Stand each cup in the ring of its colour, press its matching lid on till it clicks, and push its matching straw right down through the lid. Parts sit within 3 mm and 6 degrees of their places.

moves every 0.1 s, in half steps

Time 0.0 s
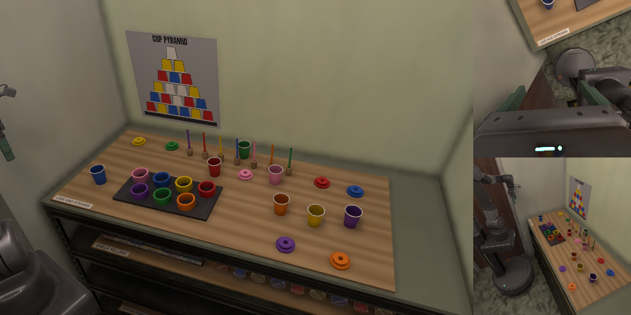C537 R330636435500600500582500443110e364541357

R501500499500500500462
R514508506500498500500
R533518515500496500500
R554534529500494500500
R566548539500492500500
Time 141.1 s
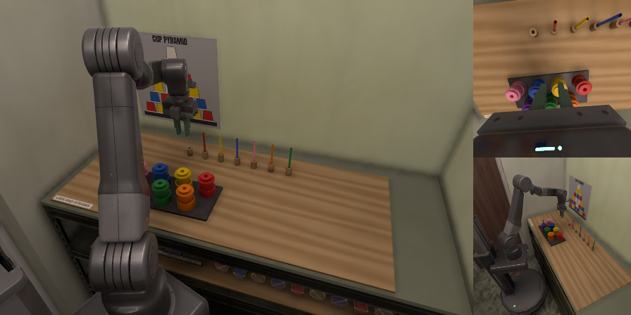C537 R452659495500600499595500469023e436558411

R587508562
R587508562
R587508562
R582514560
R570532550
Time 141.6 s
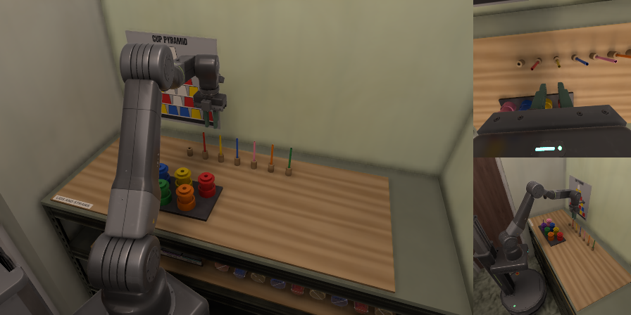C537 R475663512500600499595500469023e447571428

R552552536
R528572518
R508582503
R500568497
R500546497
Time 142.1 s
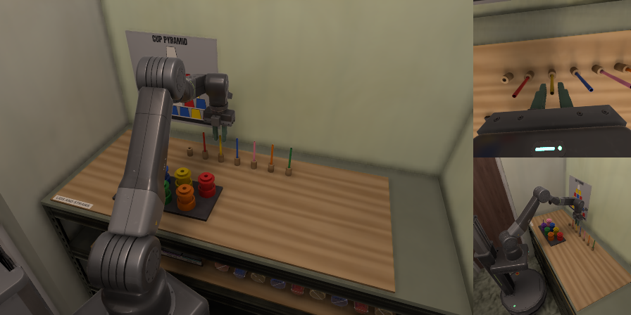C537 R480681516500600499595500469023e451582437

R500520497
hold
R500498497
hold
R500498497500500500484
hold
R500496497
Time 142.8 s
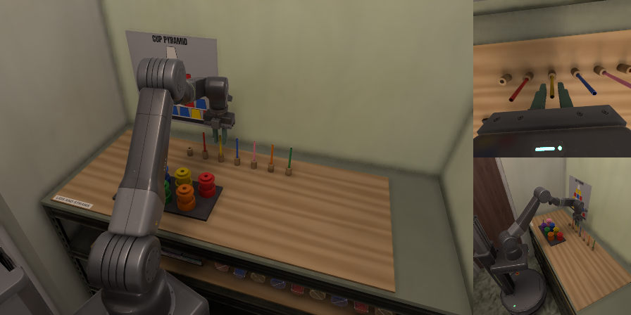C537 R480683516500600500595500469023e451583438

hold
hold
hold
R501494499
R501476499
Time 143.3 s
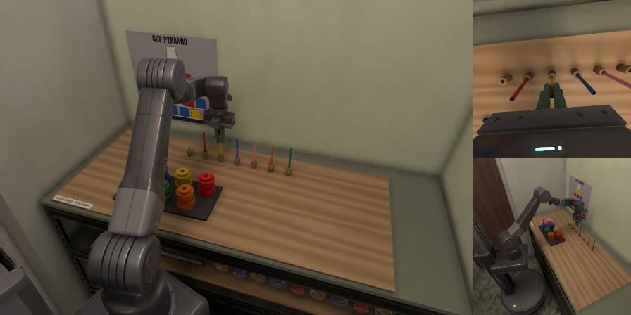C537 R480682516500600499595500469007e451583438

R500452497
R499428496
R496416493
R483428472
R467446452
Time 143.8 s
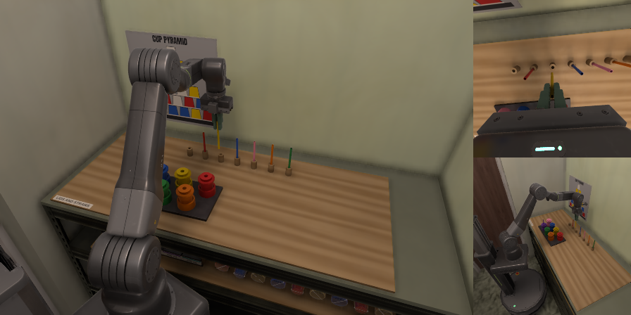C537 R478666514500600500595500469007e450575431

R452466433
R445480423
R443488417
R443490417
R441492418
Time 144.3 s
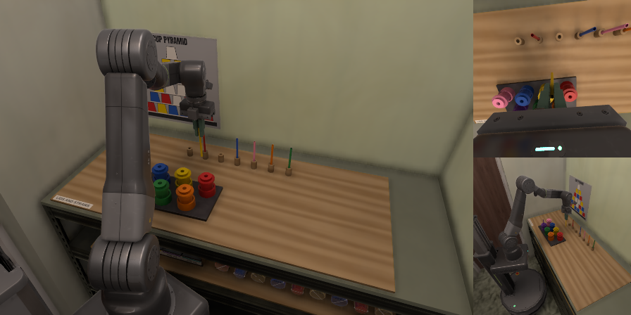C537 R462660491500600500595500469007e442559414

R441492418
R445492423
R452494430
R464496446
R476496465
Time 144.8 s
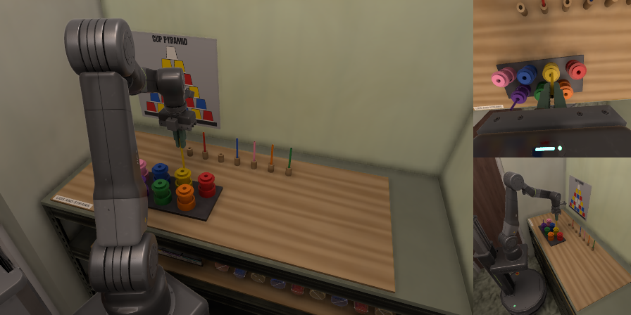C537 R449659474501600500595500469007e436550397

R489496483
R497498494
hold
hold
R501510499
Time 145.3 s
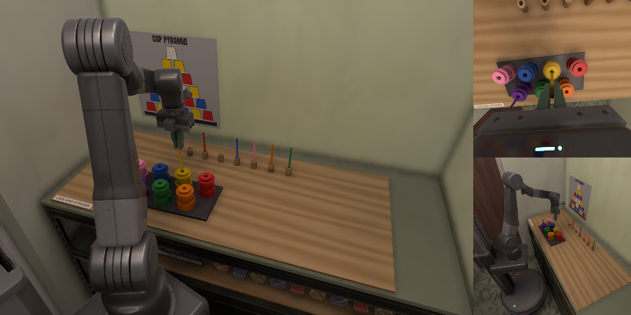C537 R448659473500600500595500469007e436550396

R501522499
R500530497
R500534497
R500542497
R501554499
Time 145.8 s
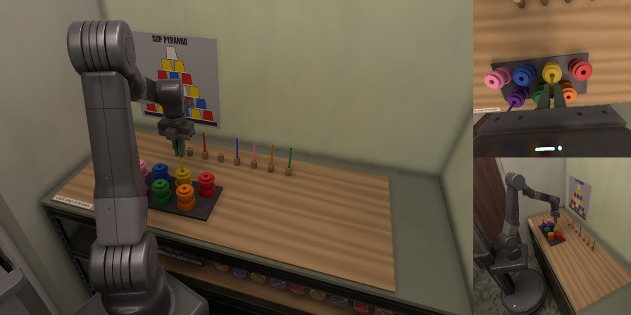C537 R448668473500600500595500469007e436552400

R501558499
R500556497
R500546497
R500536497501500501512
R500520497
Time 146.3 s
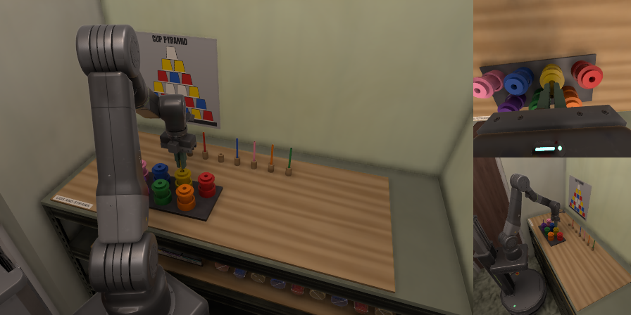C537 R448680473500600500595500469008e435556408

hold
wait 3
R501498499
hold
hold
hold
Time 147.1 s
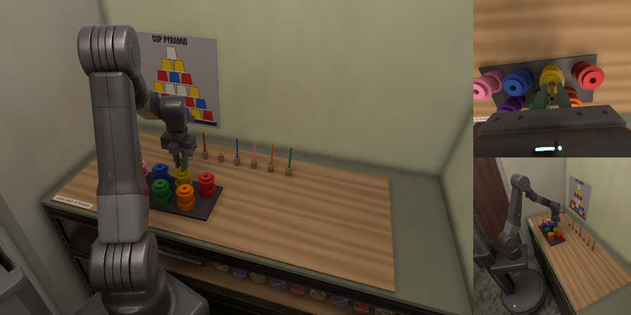C537 R448680473500600500595500469019e435556408

R500474497500500500504
R500446497
R501424499
R508420503
R529444520
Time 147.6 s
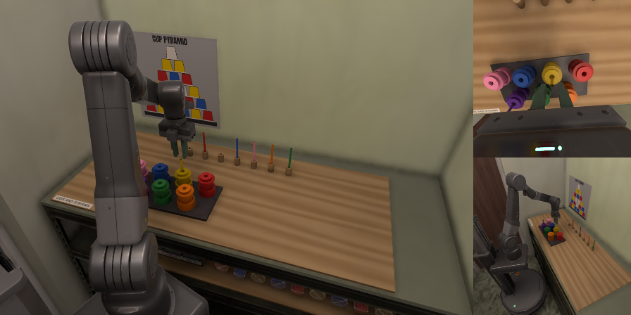C537 R449666473500600500595500469023e436552400

R550474536
R569496551
R580504560
R582508563
R582508563
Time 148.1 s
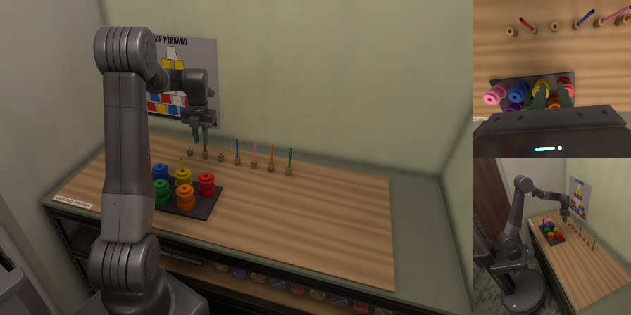C537 R467664488499600500595501469023e444558411

R582506560
R582506560
R581506561
R580508560
R567516549
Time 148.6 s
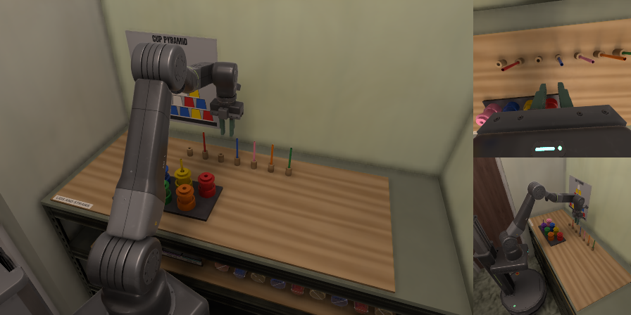C537 R488666504499600500595501469023e455572427

R550530536
R526552519
R508570503
R500562497
R499542499
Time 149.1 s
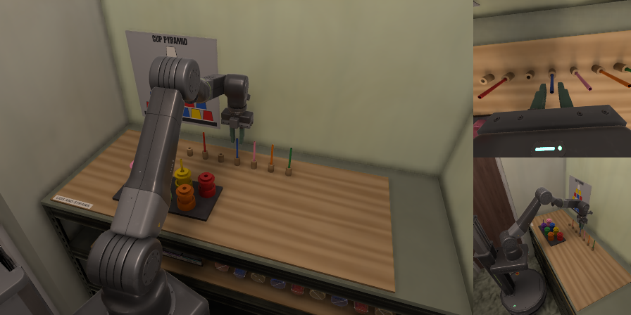C537 R497681510499600500595500469023e460582435

R499518499
hold
R500498497
hold
R500498497500500500484
hold
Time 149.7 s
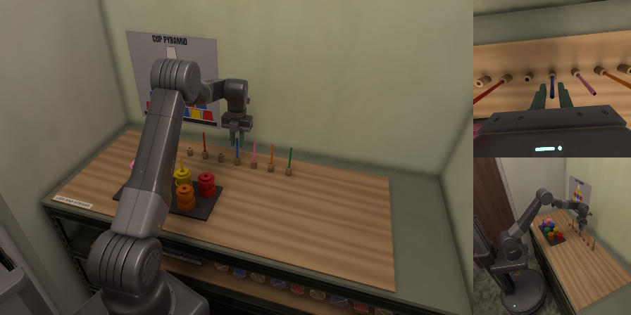C537 R497683511500600500595500469023e460583436

R500496497
hold
hold
hold
R500494497
R500476497
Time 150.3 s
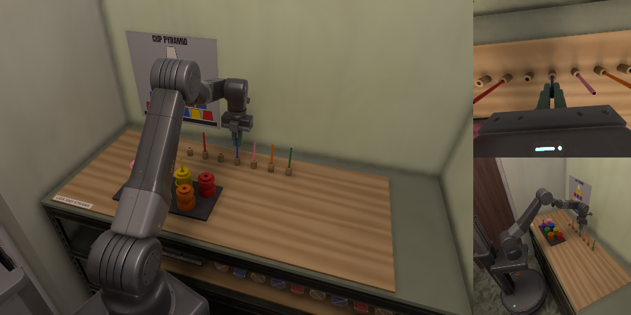C537 R497683510500600500595500469007e460582436

R500454497
R499430499
R493416495
R472428485
R449448474
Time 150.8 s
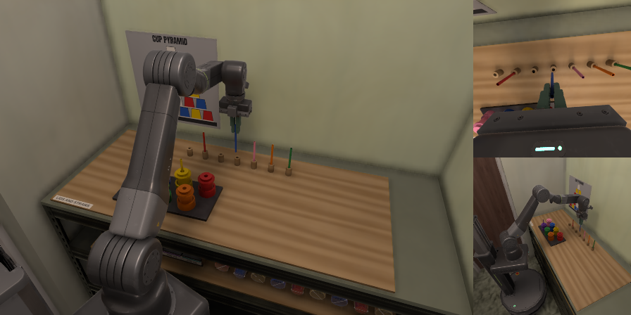C537 R495667510500600500595500469007e457575430

R426468464
R411480460
R408488457
R408492457
R408496457
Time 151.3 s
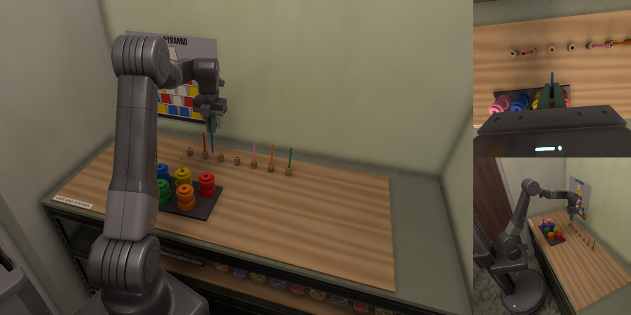C537 R473660500500600500595500469007e445563418

R408496457
R408494457
R410492458
R408494457
R411494457
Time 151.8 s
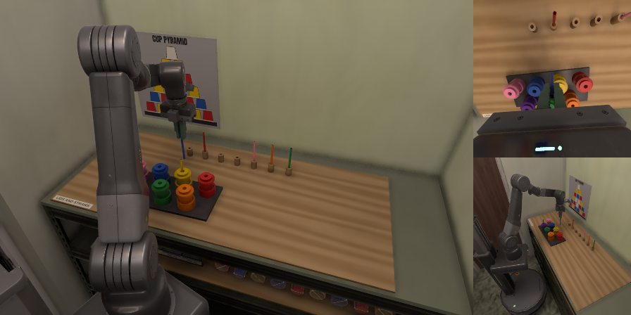C537 R445659488500600500595500469007e434555407

R415494458
R425494463
R445496472
R464496482
R482498489
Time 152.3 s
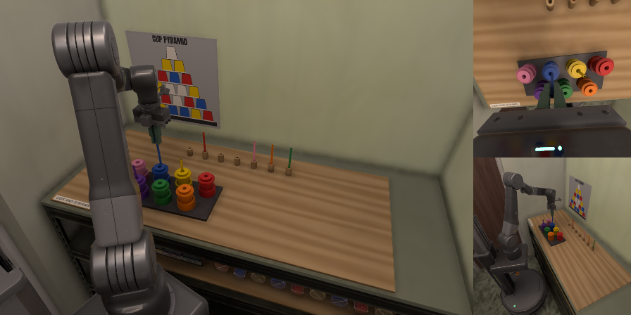C537 R427658480500600500595500469007e428552400

hold
hold
hold
R501510499
R501522499
